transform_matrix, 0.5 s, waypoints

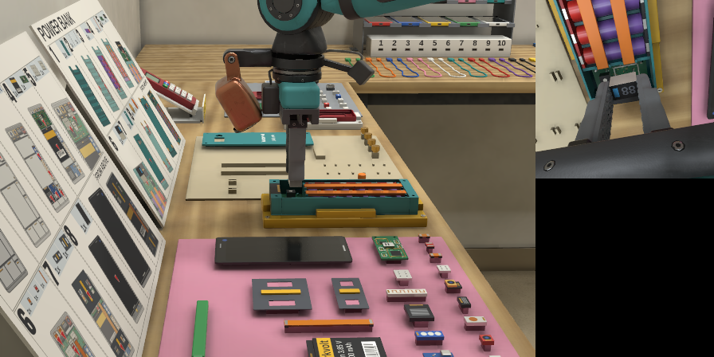R 762 -183 891, 0 0 -100, -26 97 0, 25. Camera 605 818 1208, 18 -93 -31, -98 -19 1
matrix: -0.966 -0.258 0.000 0.762 -0.258 0.966 0.004 -0.183 -0.001 0.004 -1.000 0.891; gripper: 0.025

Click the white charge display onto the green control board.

matrix: -0.975 -0.224 0.003 0.764 -0.224 0.975 0.004 -0.181 -0.003 0.003 -1.000 0.886; gripper: 0.000
